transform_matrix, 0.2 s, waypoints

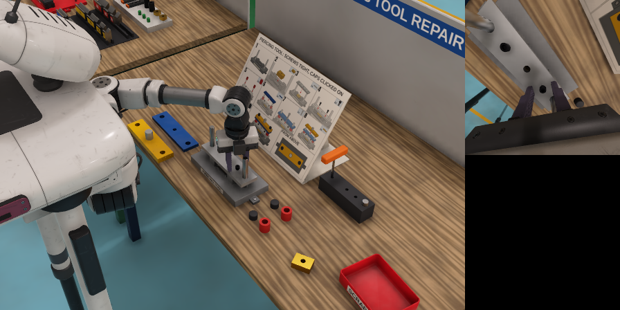R 641 82 77, 0 0 -100, 91 -42 0, 35. Base. Camera -26 -871 1140, 42 62 -66, 82 -57 -1
matrix: 0.424 0.906 0.004 0.641 0.906 -0.424 -0.003 0.082 -0.001 0.005 -1.000 0.077; gripper: 0.035
base: 0.000 0.000 0.000

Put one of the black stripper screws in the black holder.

gripper: 0.000
